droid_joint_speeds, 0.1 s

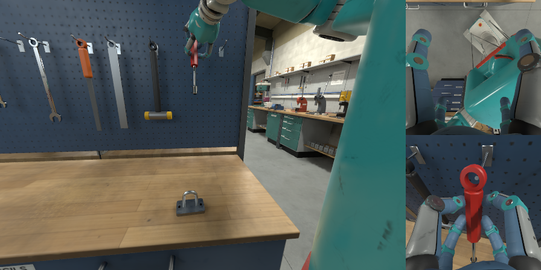R joints 81 97 -56 131 45 -87 -136, 484 -439 429, 83 -45 -33, -52 -43 -74, 29, tips 0 -20 123, 22 0 122, 0 22 122, -20 0 122. L joints 141 24 -68 60 -45 115 -9, 289 -37 548, 0 0 -100, 0 -100 0, 126, tips 0 73 123, 73 0 123, 0 -73 123, -73 0 123. Torso joints 492. Camera 136 -72 274, 62 -74 -27, -76 -65 0

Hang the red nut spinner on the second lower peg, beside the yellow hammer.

[-0.16, 0.04, -0.10, -0.05, -0.34, 0.20, 0.03, 0.89, 0.000, 0.000, 0.000, 0.000, 0.000, 0.000, 0.000, 0.000, 0.000, 0.000, 0.000, 0.000, 0.00, 0.00, 0.00, 0.00, 0.00, 0.00, 0.00, 0.00, 0.000, 0.000, 0.000, 0.000, 0.000, 0.000, 0.000, 0.000, 0.000, 0.000, 0.000, 0.000, 0.000]
